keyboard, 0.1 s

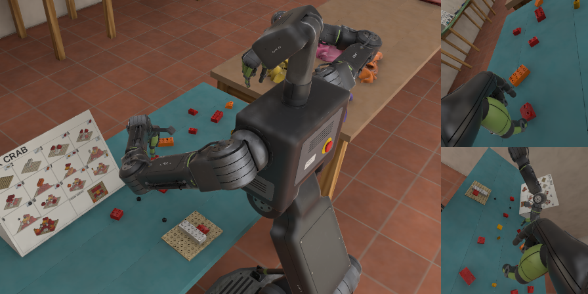R 150 828 1314, 0 100 1, -81 0 -58, 25, tips 15 19 124, 15 75 125, 7 44 74, -10 40 66, -21 39 59. L -210 1101 1255, 0 100 1, -10 1 -100, 29, tips 15 -16 124, 15 -77 125, 6 -43 74, -10 -40 66, -22 -39 60. Base. Camera 1164, 2 65 76, 100 -4 0

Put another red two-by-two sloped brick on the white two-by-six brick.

L> a2 f6
